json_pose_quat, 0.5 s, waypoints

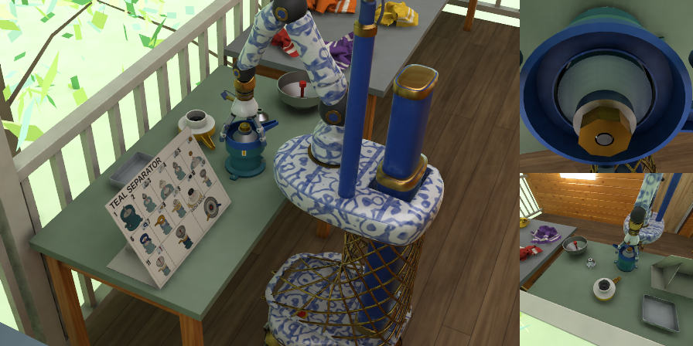R 391 -4 877, 0 0 -100, -61 -79 0, 142, tips 0 -82 147, 71 41 146, -71 41 147. Base. Camera -616 1555 2242, 40 -66 -64, -85 -52 1
{"arm": {"position": [0.391, -0.004, 0.877], "rotation": [0.001, 0.946, -0.325, 0.001], "gripper": 0.142, "thumb": [0.000, -0.082, 0.147], "index": [0.071, 0.041, 0.146], "middle": [-0.071, 0.041, 0.147]}, "base": [0.000, 0.000, 0.000]}

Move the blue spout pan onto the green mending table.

{"arm": {"position": [0.391, -0.005, 0.878], "rotation": [0.001, 0.946, -0.325, 0.002], "gripper": 0.116, "thumb": [0.000, -0.066, 0.147], "index": [0.056, 0.033, 0.147], "middle": [-0.057, 0.033, 0.147]}}
